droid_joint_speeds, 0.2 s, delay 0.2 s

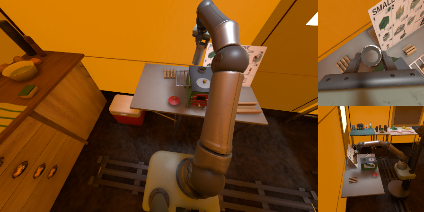R joints 6 45 22 47 -35 69 43, 780 -23 308, 41 -25 -88, -51 -86 1, 52. Torso joints 388. Base. Camera 4 160 668, 56 7 -82, 13 -99 0

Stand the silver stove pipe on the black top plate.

[0.49, -0.63, 0.27, 0.81, 0.34, -0.29, -0.59, 0.62, 0.000, 0.000, 0.000, 0.00]
